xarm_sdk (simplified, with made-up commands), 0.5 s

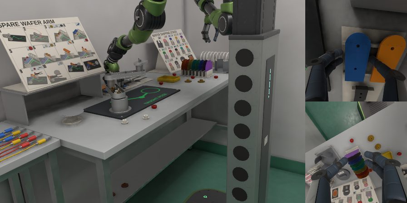R 261 -461 231, 0 0 -100, 36 93 0, 39, tips 0 -29 145, 12 28 146, -12 28 147. L 623 10 24, 0 0 -100, 100 0 0, 62, tips 0 40 146, 12 -39 147, -12 -39 147. Base. Camera -429 1112 403, 56 -77 -30, -82 -57 -6
right.set_servo_cartesian([260.9, -461.1, 231.4, -179.9, -0.1, 158.7])
right.set_gripper_position(265)
right.move_thumb(0.0, -28.7, 145.0)
right.move_index(11.5, 27.5, 146.4)
right.move_middle(-11.5, 27.9, 146.8)
left.set_servo_cartesian([622.5, 9.9, 23.7, 179.9, -0.1, 89.8])
left.set_gripper_position(418)
left.move_thumb(0.0, 39.9, 145.8)
left.move_index(11.5, -39.1, 146.8)
left.move_middle(-11.5, -39.3, 146.8)
base.move(0.0, 0.0, 0.0)

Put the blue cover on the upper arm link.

right.set_servo_cartesian([261.0, -460.9, 231.5, -179.9, -0.1, 158.7])
right.move_index(11.5, 27.5, 146.3)
right.move_middle(-11.5, 28.0, 146.7)
left.set_servo_cartesian([622.8, 9.5, 22.3, 179.8, 0.0, 89.8])
left.set_gripper_position(351)
left.move_thumb(0.0, 35.2, 145.7)
left.move_index(11.5, -34.1, 146.8)
left.move_middle(-11.5, -34.3, 146.8)
base.move(0.1, 0.0, 0.0)
